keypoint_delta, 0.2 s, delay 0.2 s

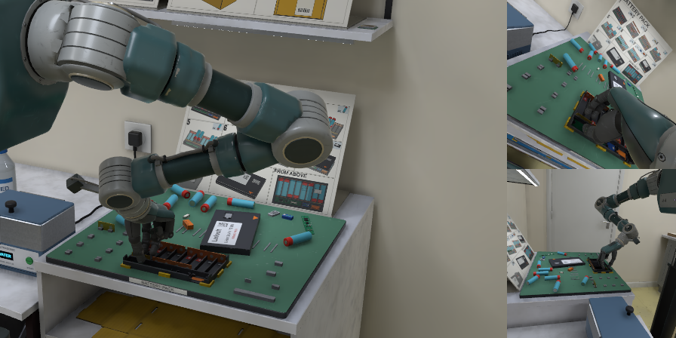R -181 639 1255, 2 100 7, 33 -7 94, 17, tips 15 31 125, 24 63 126, 6 63 126, -10 40 64, -21 39 57. Base. Camera 677, 2 34 94, 100 -4 0

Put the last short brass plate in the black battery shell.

R500497501t500500500i500500500m500500500r500500501l500500503 B500500500
